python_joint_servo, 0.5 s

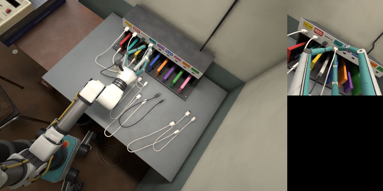R joints -5 -9 16 109 13 -16 70, 624 -385 148, 97 -22 -7, -22 -98 0, 25, tips 0 -19 200, 17 10 199, -17 9 199. Torso joints 465. Base. Camera 180 -464 841, 32 3 -95, 33 -94 8
arm.servo_j([-0.085, -0.156, 0.278, 1.903, 0.218, -0.285, 1.228])
arm.gripper.move(0.025)
arm.move_thumb(0.000, -0.019, 0.200)
arm.move_index(0.017, 0.010, 0.199)
arm.move_middle(-0.017, 0.009, 0.199)
torso.move(0.465)
base.move(0.000, 0.000, 0.000)

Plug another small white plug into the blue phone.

arm.servo_j([-0.168, -0.143, 0.279, 2.063, 0.213, -0.435, 1.266])
arm.gripper.move(0.024)
arm.move_thumb(0.000, -0.018, 0.200)
arm.move_index(0.016, 0.009, 0.199)
